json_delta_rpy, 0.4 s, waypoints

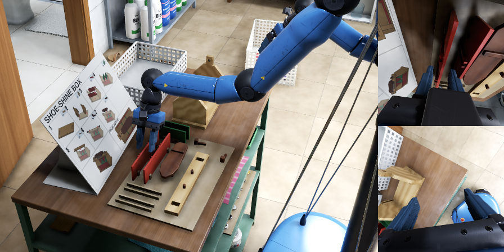R 398 -186 201, 42 4 -91, -56 -78 -29, 94. L 555 398 74, -7 33 -94, -98 -21 0, 34. Base. Camera -273 1386 1152, 44 -66 -61, -83 -56 1

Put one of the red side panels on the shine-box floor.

{"right": {"position": {"x": -0.1, "y": 0.0, "z": 0.0}}, "left": {"position": {"x": 0.1, "y": 0.1, "z": -9.9}, "rotation": {"roll": 0.0, "pitch": -0.1, "yaw": 0.0}}, "base": {"forward": -0.4, "left": -0.2, "turn_left": 0.0}}
